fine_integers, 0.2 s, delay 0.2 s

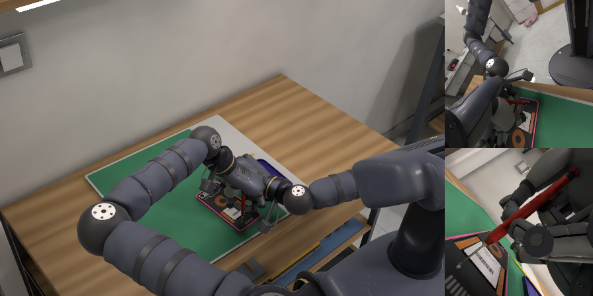R 608 68 836, 73 24 -64, 46 51 73, 0, tips 35 65 102, 20 42 63, 5 40 64, -10 38 59, -22 37 55. L 472 73 853, 7 1 -100, 46 89 5, 0, tips 18 -34 107, 19 -54 108, 6 -45 63, -10 -43 56, -22 -42 51. Base. Camera -283 470 1796, 69 -31 -66, -39 -92 2
60834,6810,83599,10444,21538,7865,0,3463,6504,10217,2009,4228,6326,540,4032,6428,-968,3796,5879,-2198,3734,5453,47160,7338,85324,7363,29860,470,14,1783,-3410,10656,1881,-5363,10822,598,-4485,6261,-981,-4303,5630,-2162,-4152,5073,0,0,0

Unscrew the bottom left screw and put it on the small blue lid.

60829,6813,83603,10442,21537,7864,0,3454,6522,10219,2024,4182,6397,537,3997,6424,-971,3801,5872,-2169,3741,5470,47309,7279,85301,7197,29904,472,0,1780,-3771,10444,1980,-4855,10519,657,-4501,6283,-995,-4304,5663,-2173,-4163,5169,-1,-1,0
